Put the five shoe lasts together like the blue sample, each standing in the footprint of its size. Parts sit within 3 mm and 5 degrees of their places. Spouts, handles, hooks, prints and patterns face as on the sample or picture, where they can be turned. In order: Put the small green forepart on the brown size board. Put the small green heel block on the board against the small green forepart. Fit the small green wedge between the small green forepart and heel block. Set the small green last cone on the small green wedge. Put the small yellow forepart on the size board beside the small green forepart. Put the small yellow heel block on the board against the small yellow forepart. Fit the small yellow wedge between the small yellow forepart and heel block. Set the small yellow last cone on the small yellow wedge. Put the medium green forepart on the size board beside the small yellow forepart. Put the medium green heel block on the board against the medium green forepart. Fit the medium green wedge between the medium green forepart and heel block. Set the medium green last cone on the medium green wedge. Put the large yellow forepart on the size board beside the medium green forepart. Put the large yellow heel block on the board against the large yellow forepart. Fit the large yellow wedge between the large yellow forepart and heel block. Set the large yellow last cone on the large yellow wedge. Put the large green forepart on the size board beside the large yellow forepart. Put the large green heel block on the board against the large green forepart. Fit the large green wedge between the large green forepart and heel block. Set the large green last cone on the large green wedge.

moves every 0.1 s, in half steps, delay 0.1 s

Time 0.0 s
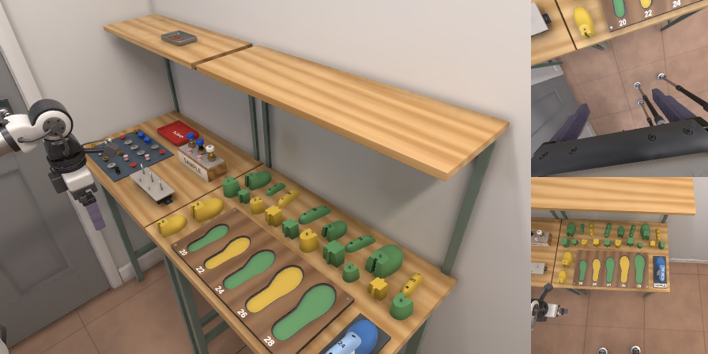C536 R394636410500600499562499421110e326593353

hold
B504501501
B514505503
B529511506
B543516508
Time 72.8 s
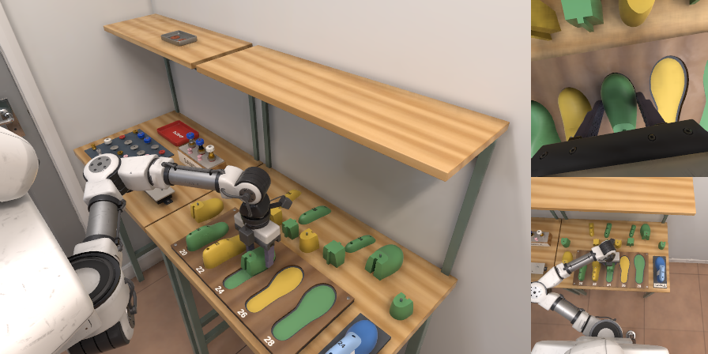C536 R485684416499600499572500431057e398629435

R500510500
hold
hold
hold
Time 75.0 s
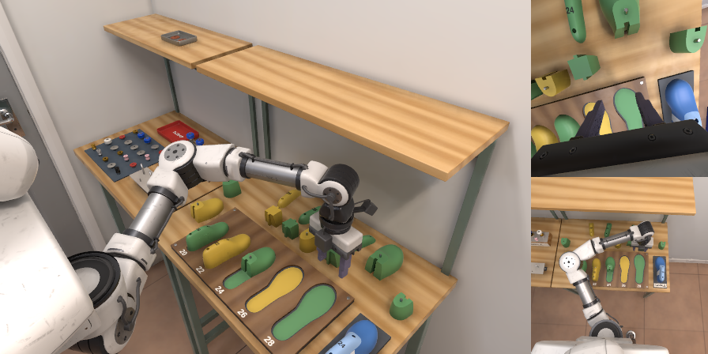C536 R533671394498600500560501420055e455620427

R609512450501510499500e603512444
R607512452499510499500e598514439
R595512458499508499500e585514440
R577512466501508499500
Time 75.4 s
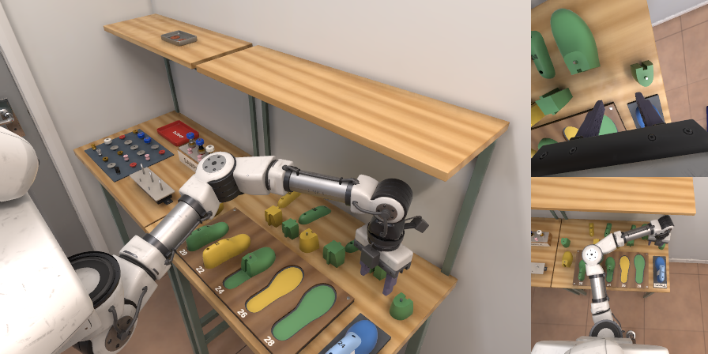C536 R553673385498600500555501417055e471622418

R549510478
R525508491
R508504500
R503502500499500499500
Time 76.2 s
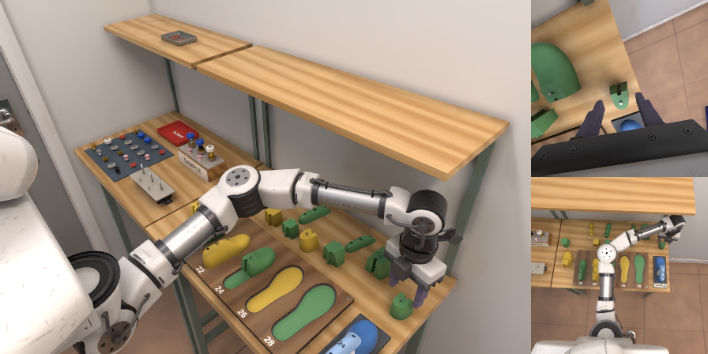C536 R564676379499600500552501415055e481625410

R500534500
R500538500
R500536500
R499532501500498500493e500508503
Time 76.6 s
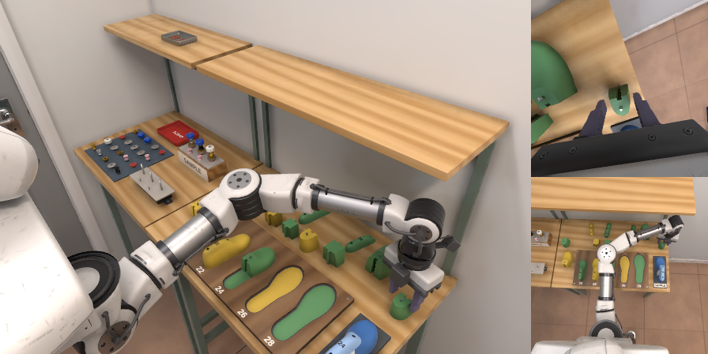C536 R564682379499600500552501415048e481629411

R500522500
R500510500500500500493
R500504500
R500504500500500500500
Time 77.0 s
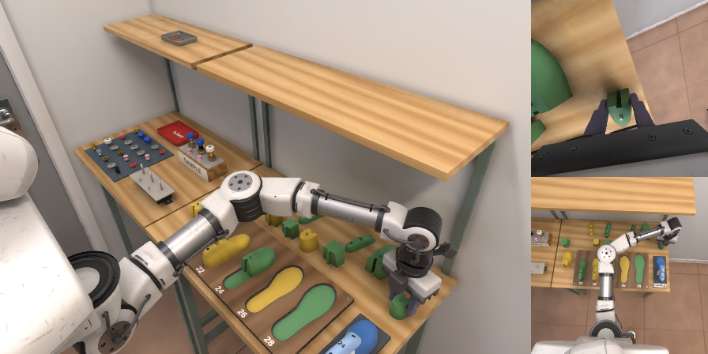C536 R564686380499600500553501415038e481629411

R500504500500500500493
hold
R500504500500500500504
R500502500
R500494500
R500482500
R500460500
R497444500
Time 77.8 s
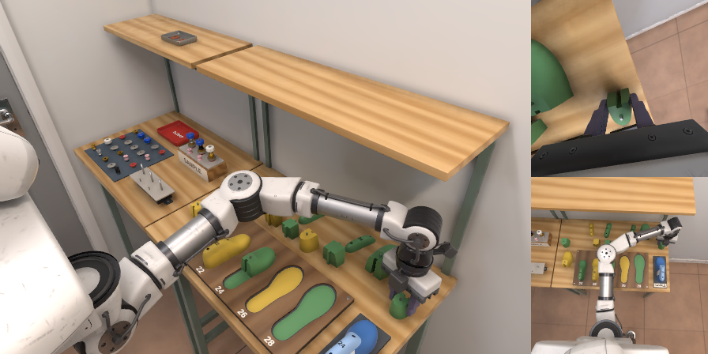C536 R564684380499600500553501415038e481627411

R484436502
R468434508500498500500e473462513
R442436514e453458529
R421444519500496500500e436462541
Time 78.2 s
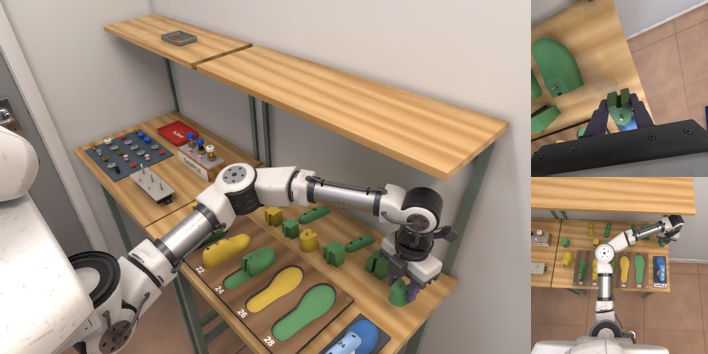C536 R560671380499600500554501416038e475620414

R406458523e422472550
R399476525499496501500e415482551
R396500525e409494551
R396520525499496501500e409504549
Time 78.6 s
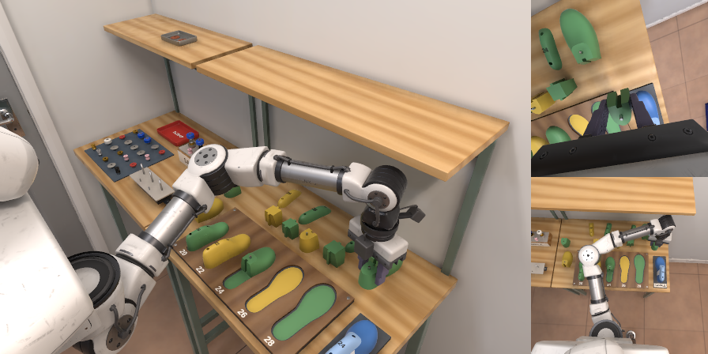C536 R541663385500600500556500417038e458616424

R396524525e405508544
R394516526500496503500
R394508526
R396502525499496501500
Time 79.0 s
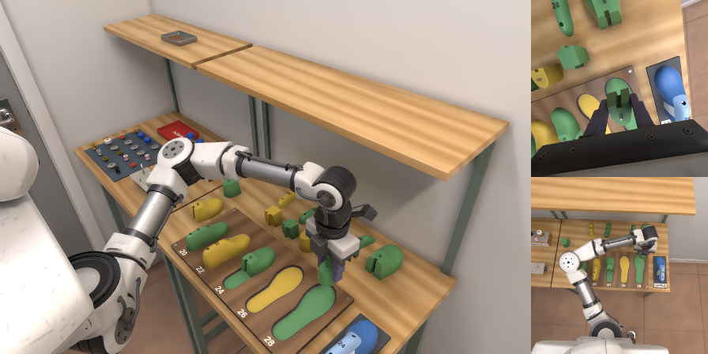C536 R520667390499600500557501418038e439617432

R396498525500496500500e393504519
R396496525500496500500e390500511
R396498525
R396502525499496501500
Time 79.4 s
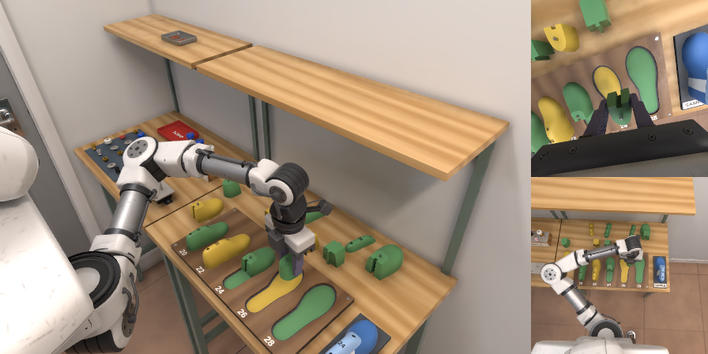C536 R498666395500600500559500420038e416619435

R394510526
R399516525499496501500
R411528520e399530484
R428538517500496503500
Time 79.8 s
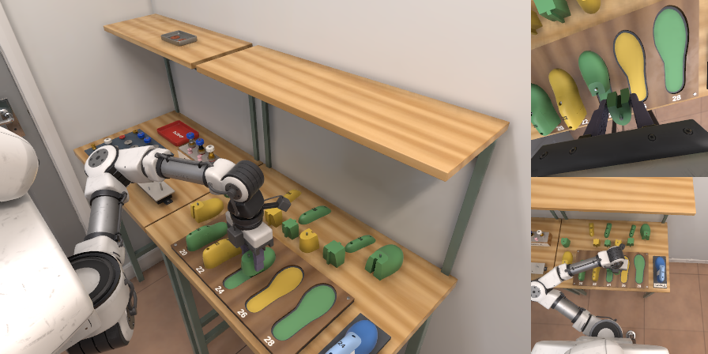C536 R478669400500600500561500421038e393625433

R454546511
R475546506
R490540502
R497528500
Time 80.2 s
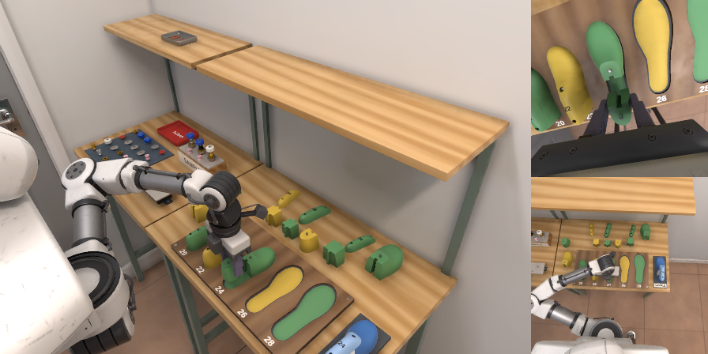C536 R469678401499600500562501422038e386630432

R500514500
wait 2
R500500500
hold
R501504501501502499500
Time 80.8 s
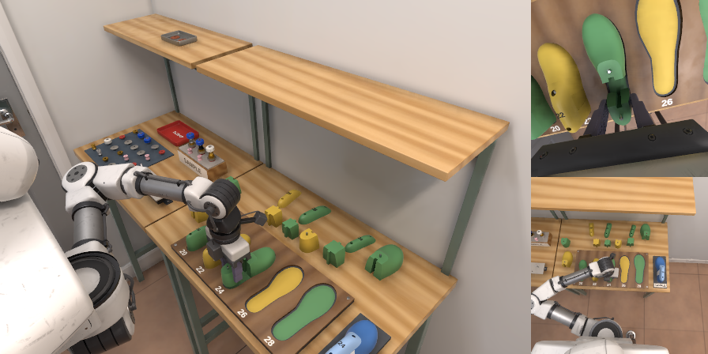C536 R469680401499600500562501422038e386631432

R501510501
R501514501499502499500
R500514500499502499510
R500510500
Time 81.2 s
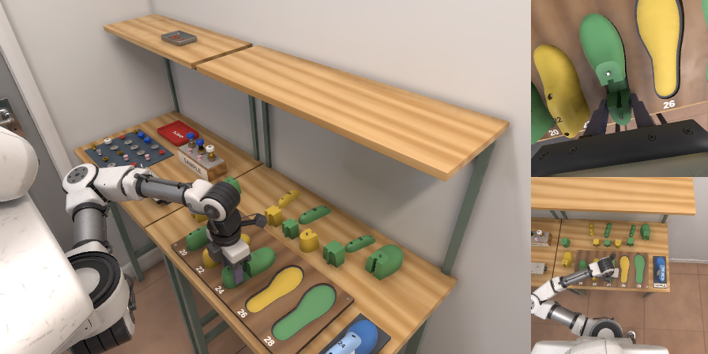C536 R469683402500600500561500421038e385633432

R500508500
hold
hold
hold
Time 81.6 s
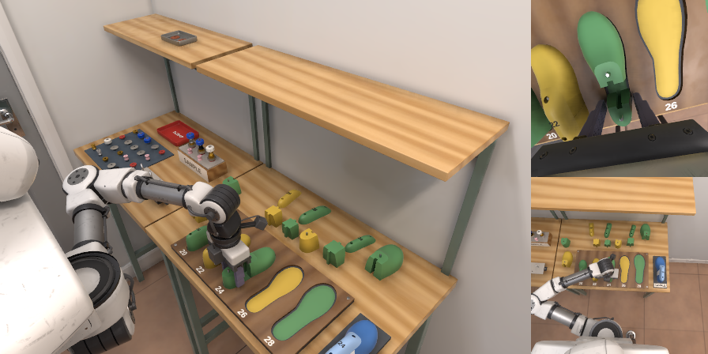C536 R469684402500600500561500421048e385634432

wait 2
R500486500
R500468500
R501448501e504468496
R503438503501500501505
R513442515
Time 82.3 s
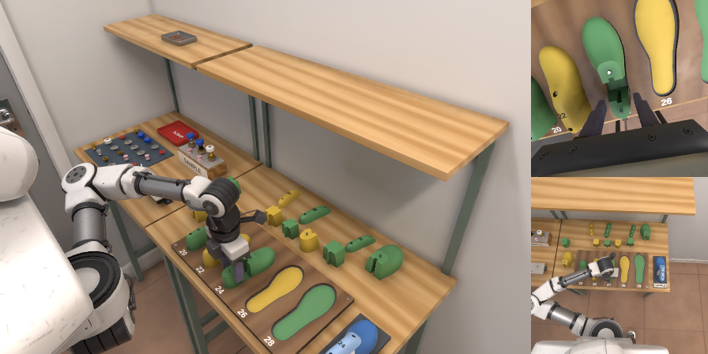C536 R469676402500600500561500421048e386629432

R527456529
R551474554499502501500
R569488575
R581502592500502500500e563504518
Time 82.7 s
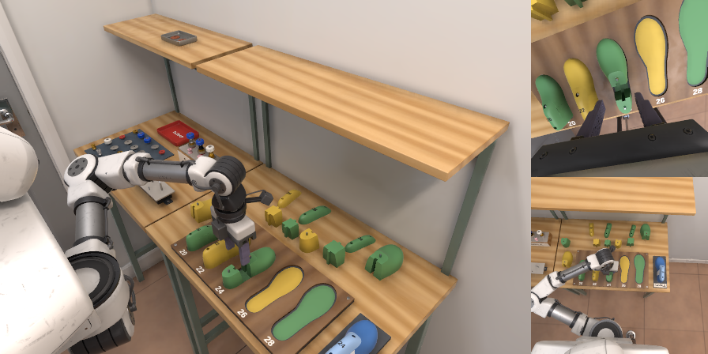C536 R475669408499600500561500421053e390626433

R588512599501502499500e570506517
R590518600501504499500e574508515
R590522597e577510513
R578524586501502499500e569508508
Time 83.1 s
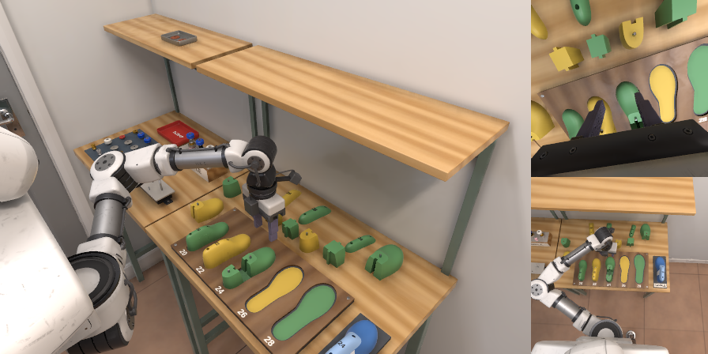C536 R494671429499600499559500419053e408628437

R564526569501502499500
R539522546
R520520525
R507512510
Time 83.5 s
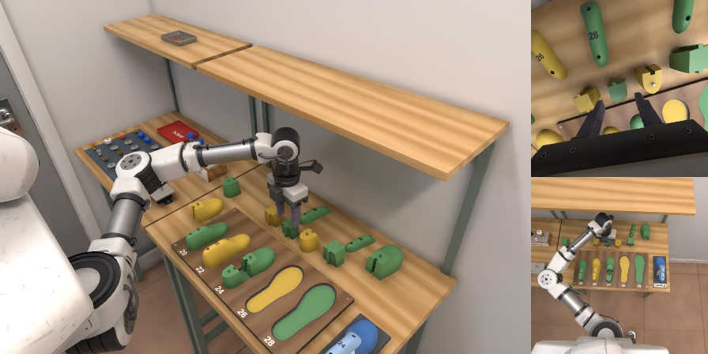C536 R505675442499600499558500419053e417630438

hold
hold
hold
R501522501500500500493
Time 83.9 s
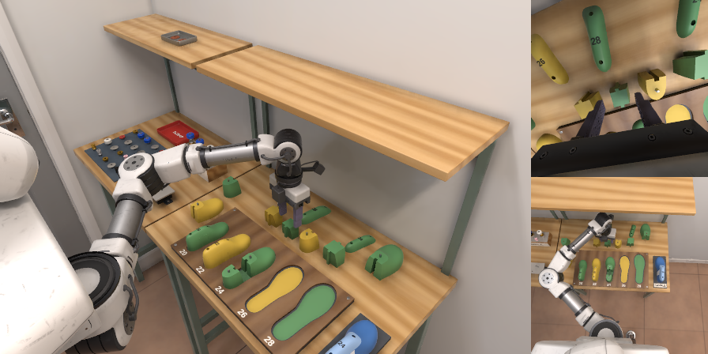C536 R506676442499600500558500419053e417631438

R501540501
R500546500
R499536499500500500493
R499522499500500500493
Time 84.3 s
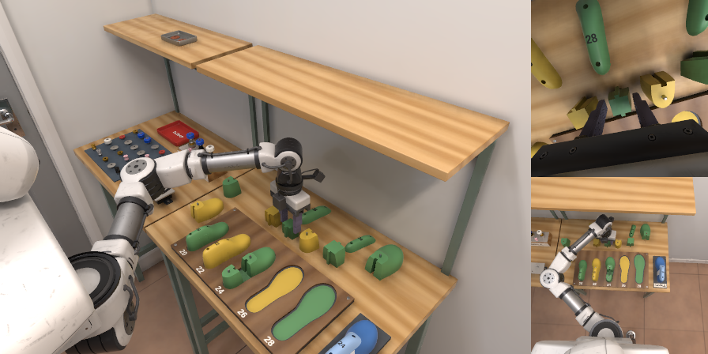C536 R506684442499600500558500419042e417635438

R501514499500498500493
R500506500500498500493
hold
R500506500500500500493
R500506500500500500504
hold
R500504500e499490499
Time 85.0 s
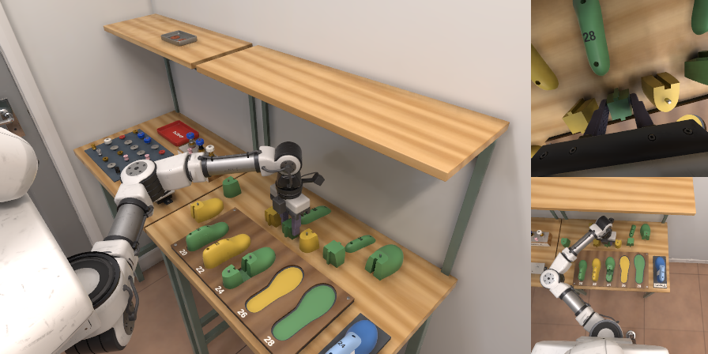C536 R506685442500600500559500419037e417636439

R497496497e499486499
R491484489e493488499
R478462474
R461446457
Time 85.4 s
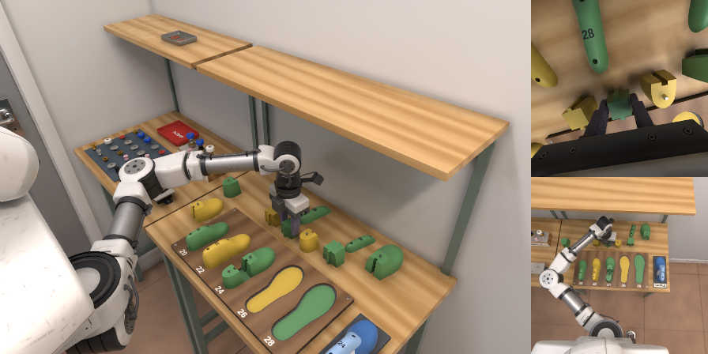C536 R504682440499600500559500419037e415633438

R446440440
R436444428499498501500e446468490
R432452421e443468487
R430460419499498501500e445474486
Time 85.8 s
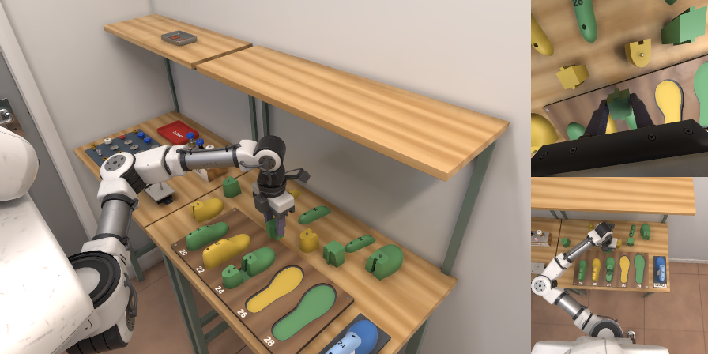C536 R492671426500600500559500420037e404627436

R430474419e447484486
R433486422499498501500
R441500432
R451512444
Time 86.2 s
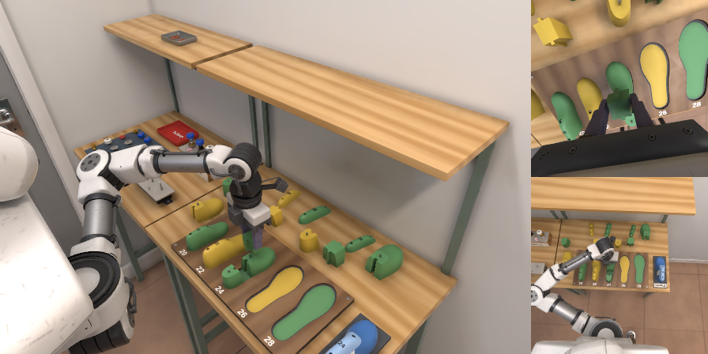C536 R479667411499600501560501420037e394625434

R468522464
R484522479
R494514492
hold
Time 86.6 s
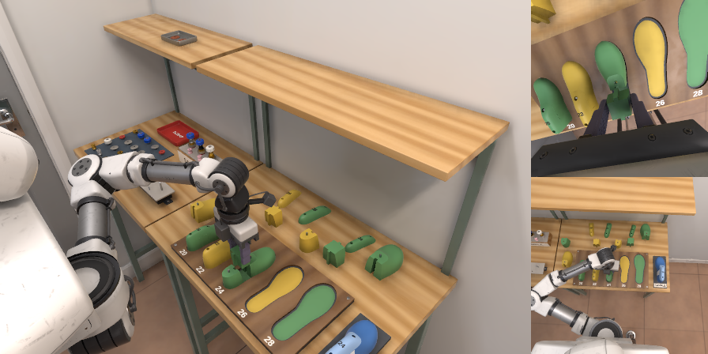C536 R474671405499600500560500420037e390627433

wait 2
R501502501500498500500
R501504501
R501514501500498500500
R500526500
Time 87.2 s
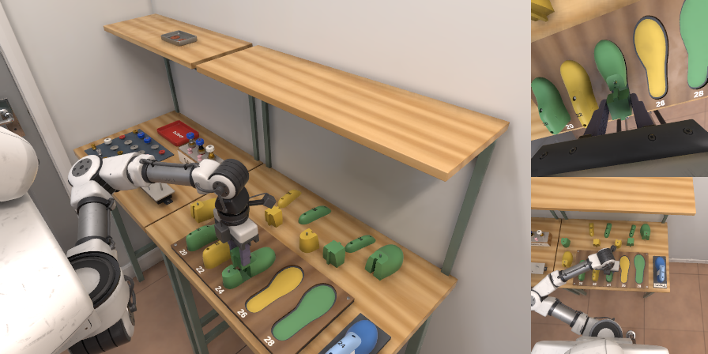C536 R474671406499600500561500421037e390628433

R500540500e493514502
R500544500
R499540501
R500532500500500500511
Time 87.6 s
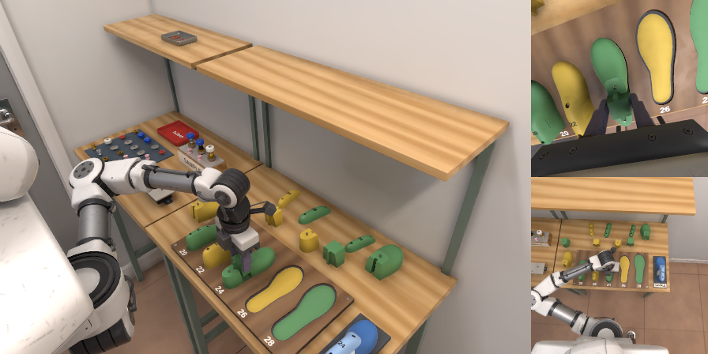C536 R474679406499600500561500421037e390631433

R500522500
R500512500
hold
R500504500
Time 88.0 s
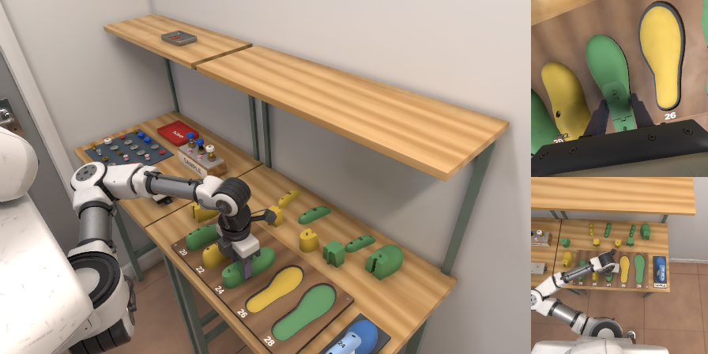C536 R474683406499600500561500421048e390633434

hold
hold
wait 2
R500486500
R500472500
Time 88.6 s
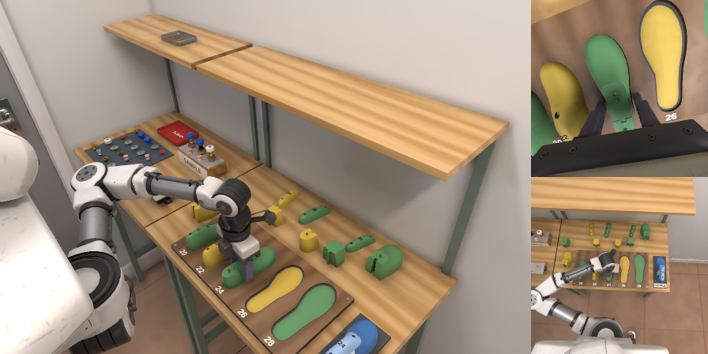C536 R474684406499600500561500421048e390633434

R501460501
R504458501500500500495
R520458505
R538462512500502500500e538472506
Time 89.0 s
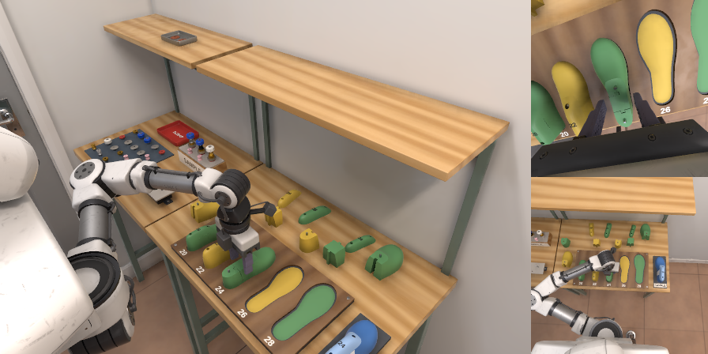C536 R475677406499600500561500421048e390630433

R571470524500506500500e565474513
R598480530500508500500e591480515
R617490537500508500500e609488513
R624496538501508499500e613496509
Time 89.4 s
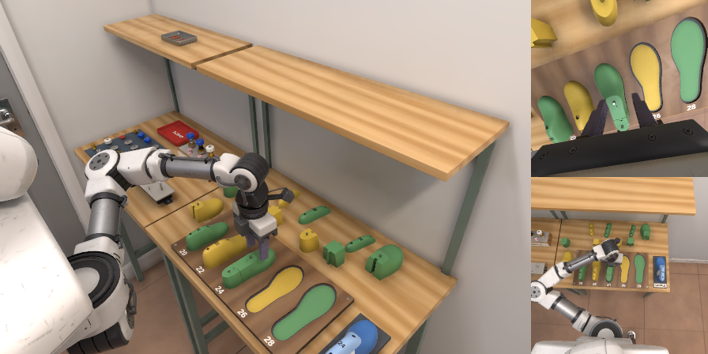C536 R487670410499600499559500419043e403625436

R627500541501508499500e616502503
R628506540501510499500e614504496
R628514543501510499500e613508489
R628520543501508499500e613508481
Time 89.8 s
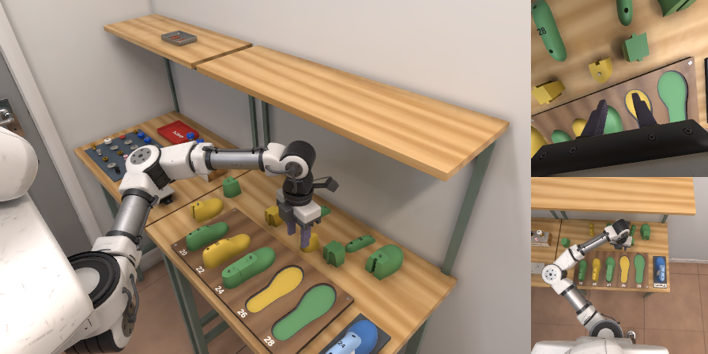C536 R516670419498600499553500415043e432625436

R627524541501508499500
R624526538501508499500
R608528534501508499500
R588530529501506499500
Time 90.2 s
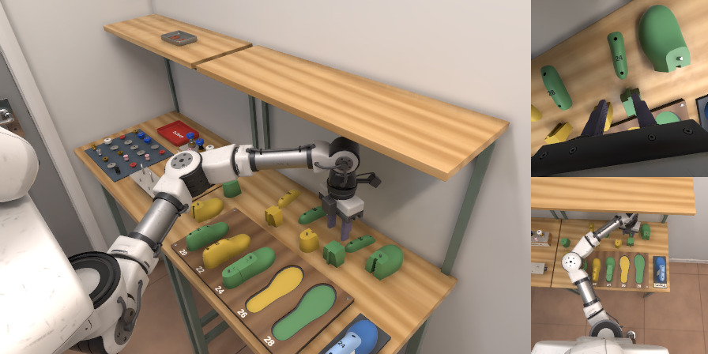C536 R541675427498600499548500412043e455629429

R558528520503504497500e550512476
R531526511e525506488
R511516505501502499500
hold
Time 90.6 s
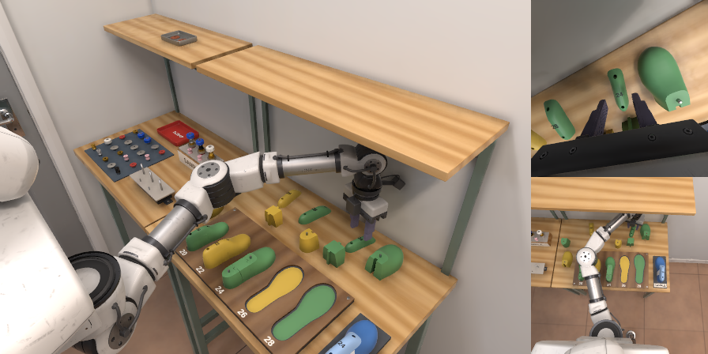C536 R551680431499600500546500411043e463631426

hold
hold
R499520501500500500496
R499540501
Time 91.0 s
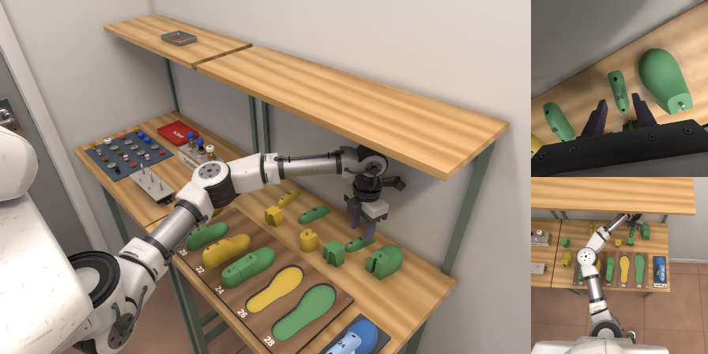C536 R552681431499600500545500411043e463632426

R500548500
R500538500
R500522500500498500496
R500512500
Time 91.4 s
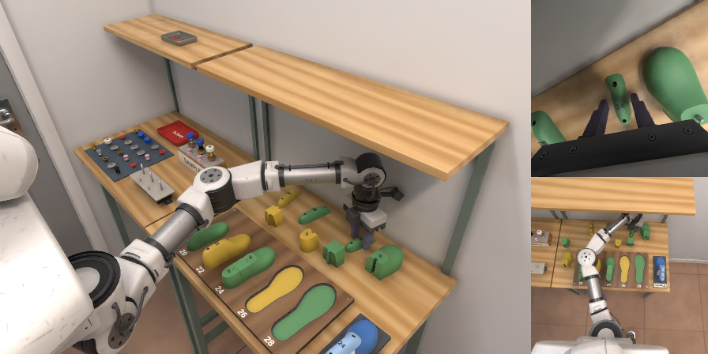C536 R551689431499600500546500411035e462636427

R500504500500500500496
hold
R500500500500500500496
hold
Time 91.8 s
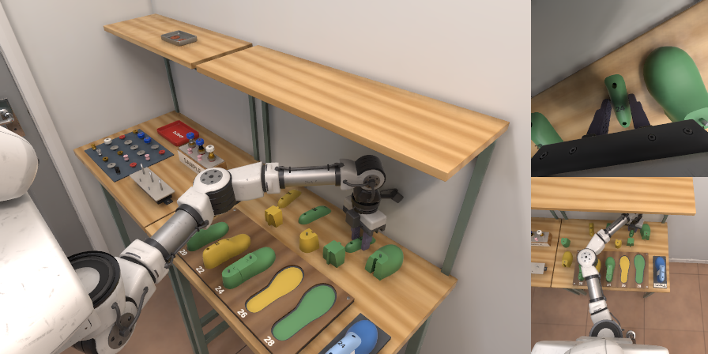C536 R552690431499600500546500411029e462636427

R500500500500500500496
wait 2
R500498500
R500490500
R500478500
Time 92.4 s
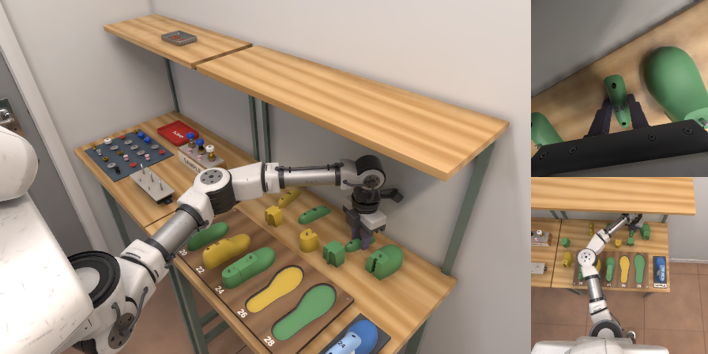C536 R551689431499600500546500411029e462636427

R500464500
R499452499e498472496
R494444497e496464496
R486440495
